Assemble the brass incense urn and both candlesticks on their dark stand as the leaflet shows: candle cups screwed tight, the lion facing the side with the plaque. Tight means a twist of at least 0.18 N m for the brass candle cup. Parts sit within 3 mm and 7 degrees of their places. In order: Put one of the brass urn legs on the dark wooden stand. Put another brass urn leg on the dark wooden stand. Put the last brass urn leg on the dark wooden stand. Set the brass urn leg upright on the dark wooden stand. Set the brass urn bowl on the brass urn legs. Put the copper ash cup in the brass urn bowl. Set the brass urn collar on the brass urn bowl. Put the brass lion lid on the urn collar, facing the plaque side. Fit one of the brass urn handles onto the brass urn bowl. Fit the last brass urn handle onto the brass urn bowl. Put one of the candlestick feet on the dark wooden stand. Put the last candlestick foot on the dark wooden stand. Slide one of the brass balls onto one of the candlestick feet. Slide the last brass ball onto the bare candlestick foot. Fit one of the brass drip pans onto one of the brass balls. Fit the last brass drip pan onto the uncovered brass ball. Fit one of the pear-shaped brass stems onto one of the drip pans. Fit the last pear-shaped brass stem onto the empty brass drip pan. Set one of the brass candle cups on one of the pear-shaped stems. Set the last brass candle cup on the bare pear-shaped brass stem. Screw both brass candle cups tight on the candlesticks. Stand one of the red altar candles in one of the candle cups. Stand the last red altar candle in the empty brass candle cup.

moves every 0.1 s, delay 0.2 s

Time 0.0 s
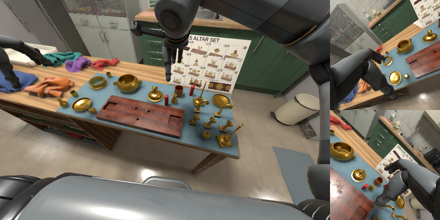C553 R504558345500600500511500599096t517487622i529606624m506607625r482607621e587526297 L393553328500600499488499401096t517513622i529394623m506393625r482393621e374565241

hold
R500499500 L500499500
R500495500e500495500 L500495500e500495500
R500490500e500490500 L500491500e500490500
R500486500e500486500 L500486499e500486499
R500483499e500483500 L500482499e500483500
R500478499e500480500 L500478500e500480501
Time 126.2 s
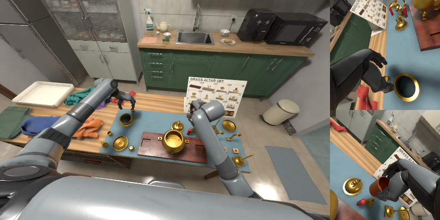C553 R539632341500600508500492600046t516512624i526574625m506575625r487542557e568622235 L433654373485599493409483463063t516493623i527414625m506414625r484413621e401593284

R460492460499503500500e496501490
R462499462499503501500e489502486
R466507466499504501500e493501487
R475521475499504500500e501499488
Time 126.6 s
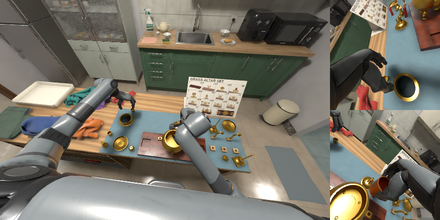C553 R519628322500600507507493599046t516512624i526574625m506575625r487542557e566623229 L433654373485599493409483463063t516493623i527414625m506414625r484413621e401593284

R486535485499503500500e505498486
R494539493
R499535498499501501500
R500524500
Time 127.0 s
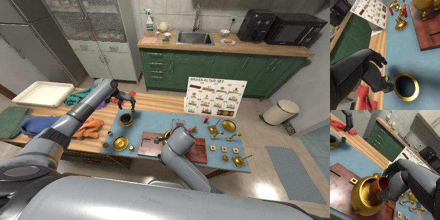C553 R512639315500600507512493599046t516512624i526574625m506575625r487542557e568622224 L433654373485599493409483463063t516493623i527414625m506414625r484413621e401593284

R500513499
R500505499
R500501500
hold
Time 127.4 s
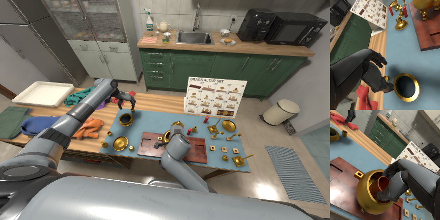C553 R512649314500600506512494599046t516512624i526574625m506575625r487542557e568622221 L433654373485599493409483463063t516493623i527414625m506414625r484413621e401593284

hold
hold
R500500500500500499500t502512499r500501499
R500501500
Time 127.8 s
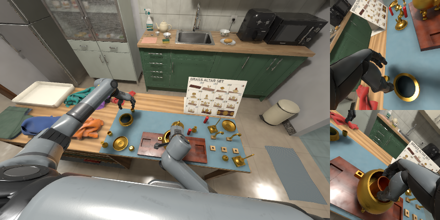C553 R512649314500600506512494599046t516512624i526574625m506575625r487542557e568622221 L433654373485599493409483463063t516493623i527414625m506414625r484413621e401593284

R500503501500500499500
R501504501500500499500
R501504501
R500504500
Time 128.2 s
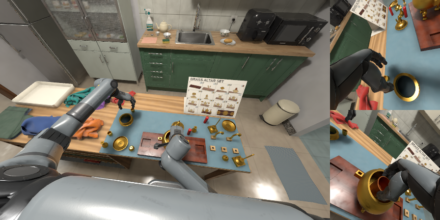C553 R512650315501600506512494599046t517512624i526574625m506575625r486543556e568622222 L433654373485599493409483463063t516493623i527414625m506414625r484413621e401593284

R500504499
R500505499
R500504500
R500499501
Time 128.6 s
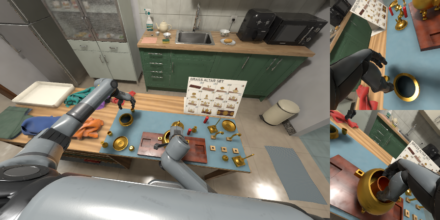C553 R512651315501600507512493599046t517512624i526574625m506574624r486543556e568622222 L433654373485599493409483463063t516493623i527414625m506414625r484413621e401593284

hold
R500500501
R500500500500500500500
hold
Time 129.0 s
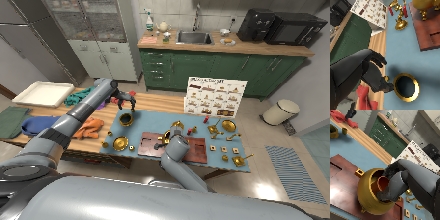C553 R512651315501600506512494599046t517512624i526574625m506574624r486543556e568622222 L433654373485599493409483463063t516493623i527414625m506414625r484413621e401593284

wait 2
R500501501
R500502501499500500500
R501503500
Rt500512499m500496499
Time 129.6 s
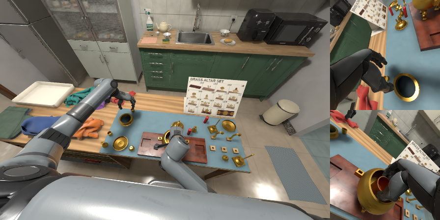C553 R512651315502600507513493599046t517512624i526574625m506574624r486543556e568622222 L433654373485599493409483463063t516493623i527414625m506414625r484413621e401593284

R501504501
R501505501
R500500500500500500500
R500500500499500500500
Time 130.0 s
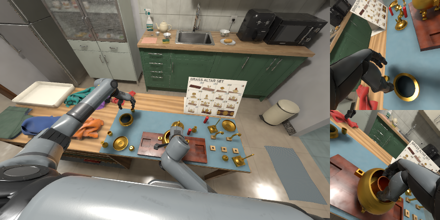C553 R512651315502600507513493599046t517512624i526574625m506574624r486543556e568622222 L433654373485599493409483463063t516493623i527414625m506414625r484413621e401593285

hold
hold
hold
hold
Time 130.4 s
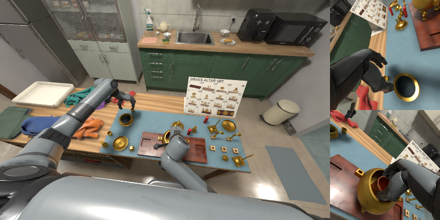C553 R512651315502600506513493599046t517512624i526574625m506574625r486543556e568622222 L433654373485599493409483463063t516493623i527414625m506414625r484413621e401593284

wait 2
R500502501
hold
R500503500
R501504501
R501505501
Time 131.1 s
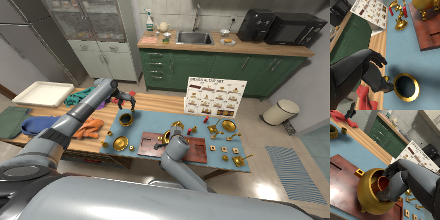C553 R512651315502600507513493599046t517512624i526574625m506574625r486543556e568622222 L433654373485599493409483463063t516493623i527414625m506414625r484413621e401593285

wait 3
Lt500503500i500495500m500498500r500504500
Lt500510501i501488501m500491501r502519493
Lt501516500i501486500m500484501r503540474
Lt501516498i501489499m500483500r503539456
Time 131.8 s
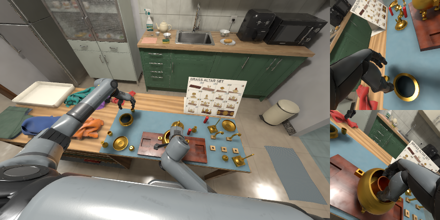C553 R512651315502600507513493599046t517512624i526574625m506574624r486543556e568622222 L433654373485599493409483463071t516497624i528408626m506411625r484421620e401593285

Rt499512498 Li501492498m500488499r501523456
Lr500507472
Lr500501489
hold
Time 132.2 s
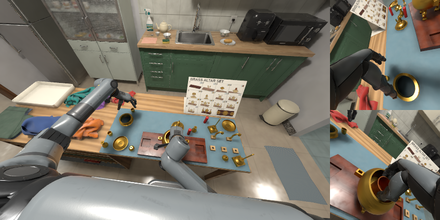C553 R512651315502600507513493599046t516512623i526574625m506574624r486543556e568622222 L433654373485599493409483463096t517512622i529396624m506394625r487459573e401593285

R500500501500500500500 Lr500500499
hold
hold
Rt501512499
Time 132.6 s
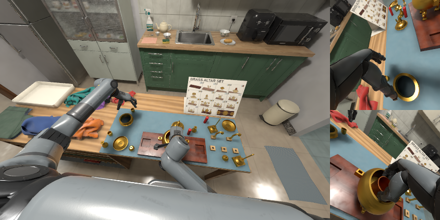C553 R512651315502600508513492599046t516512623i526573625m506574625r486543556e568622222 L433654373485599493409483463096t517513622i529394623m506393625r487460567e401593284

hold
R500499500500500500500
hold
R500500501
hold
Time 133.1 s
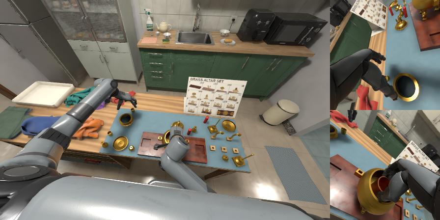C553 R512651315502600508513492599046t516512623i526573625m506574625r486543556e568622221 L433654373485599493409483463096t517513622i529394623m506393625r487460567e401593284

R500499500
hold
hold
Rt502512499
R500501500t501509500i500496500m500497500 L500502500t500497501i499507501m500503500
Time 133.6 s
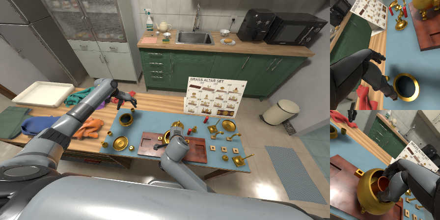C553 R512651315502600508513492599046t516512623i526573625m506574625r486543556e568622221 L433654373485599493409483463096t517513622i529394623m506393625r487460567e401593284

R500503500499500500500t500502500i500499500m500499500 L500508499t500491502i499512501m500509500
R501505500497500501500t499499500i500501500m500501500 L501516498t500488502i499514501m500511500
R501505500t500499500i500501500m500502500 L501528496499501501500t500489501i499512500m500511500
R500505500498499500500t500498500i500502500m500503500 L501536496499502501500t500489500i499512500m500512500
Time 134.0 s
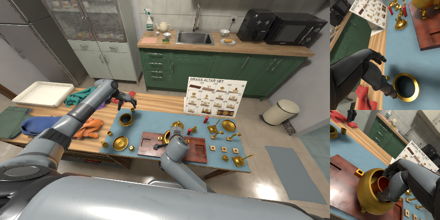C553 R512652315501600507513493599048t516510623i526575625m506575625r486543556e568622222 L433659372485599493409483463081t517503624i528408625m506403625r487460567e402594284

R500504500t500498500i500502500m500504500 L501537497499502501500t500491500i499511500m500512500
R500503499i500502500 L501532497t500490500i499512500m500512500
R500498499t499497500m500505501 L501522498t500490500i499510500m500512500
R500491500m500505501 L500512499t500491500i500505500m500512500
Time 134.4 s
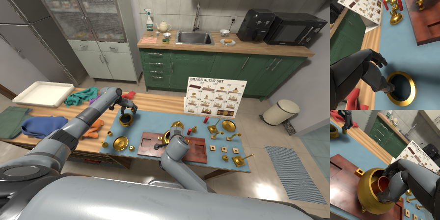C553 R512651315502600506512494599049t516510623i526577625m506575624r486543556e568622221 L433674370483598492408482466054t517491624i526423625m506418625r487460567e406597285

R501479501499498500500m500505501 Lt500491500i500503500m500505500
R505470502500496500500t501506500i500499500m500501500r500497510 L500501500t500501500
R516468504499491500500m500499500 Lt500495499i500505499m500504499r500500499
R529471505498485500500t501507500 Lt500498500i500501500m500503500r500501500
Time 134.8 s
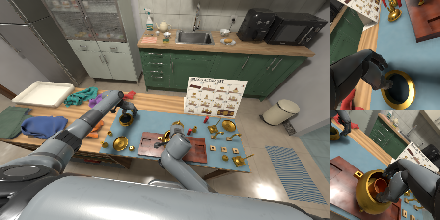C553 R513643315501600506510494599054t516508623i526577625m506580625r487542558e568622223 L433675370483598492408482466041t517483624i526427625m506425625r487460567e408598285

R543482507498481500500t501506501r500500503e541489501 Lt500495500m500502500r500500501
R553493509498479500500t501504500i500498500m500497499 Lt500492499i500503500m500503499r500500499
R558502510498478500500t501507500i500496500m500495499r500500498 Lt499498500i500499500m500499500r500499500
R559508509498477500500t500501500i500499500m500499500r500500501 Lm500499500
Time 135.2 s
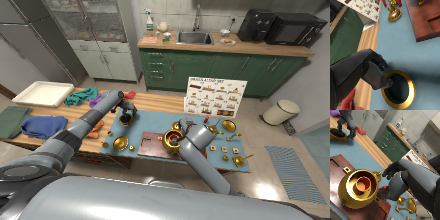C553 R533635318500600503478497598043t517517624i526575625m506577625r487540567e583617223 L433675370483598492408482466031t517477623i526430625m506429624r487460566e408598285

R558510509497478500500i500502500m500499500r500500501 Lr500500501
R555510509498479500500m500501500r500500501 Lt500501500
R548509508498482500500e530474501
R539507506498485500500
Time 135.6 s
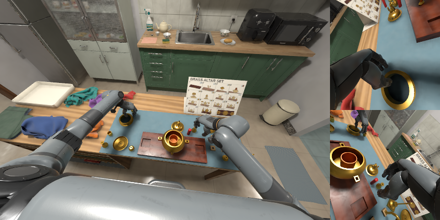C553 R556639322501600500451500587041t517518624i526576625m506576624r487540567e604604221 L433675370483598492408482466035t517478624i526428625m506428624r487460567e408598285

R525505504499490500500
R514503502500495500500
R506501501500498500500
hold
